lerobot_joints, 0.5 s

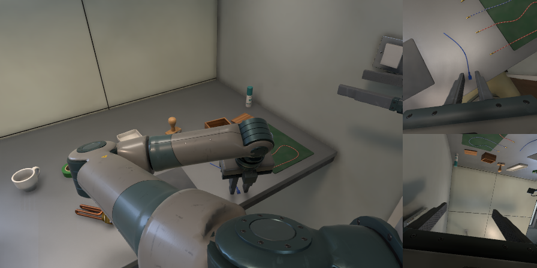R joints 34 9 -9 129 -133 73 -4, 642 -40 312, 68 73 -7, -73 68 1, 128. L joints 63 50 -75 131 54 -97 91, 525 244 18, 31 8 -95, 26 -97 0, 30. Torso joints 728. Camera -44 280 609, 81 10 -57, 11 -99 -2
{"right_j1.pos": 33.9, "right_j2.pos": 9.1, "right_j3.pos": -8.8, "right_j4.pos": 129.4, "right_j5.pos": -132.7, "right_j6.pos": 72.9, "right_j7.pos": -3.9, "right_grip.pos": 100, "left_j1.pos": 63.5, "left_j2.pos": 49.7, "left_j3.pos": -75.5, "left_j4.pos": 131.4, "left_j5.pos": 54.1, "left_j6.pos": -97.0, "left_j7.pos": 91.1, "left_grip.pos": 23, "t1.pos": 728.1}

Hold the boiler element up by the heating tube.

{"right_j1.pos": 33.9, "right_j2.pos": 9.1, "right_j3.pos": -8.9, "right_j4.pos": 129.4, "right_j5.pos": -132.7, "right_j6.pos": 72.9, "right_j7.pos": -3.9, "right_grip.pos": 100, "left_j1.pos": 67.7, "left_j2.pos": 49.5, "left_j3.pos": -72.0, "left_j4.pos": 134.8, "left_j5.pos": 60.9, "left_j6.pos": -101.9, "left_j7.pos": 93.1, "left_grip.pos": 23, "t1.pos": 728.0}
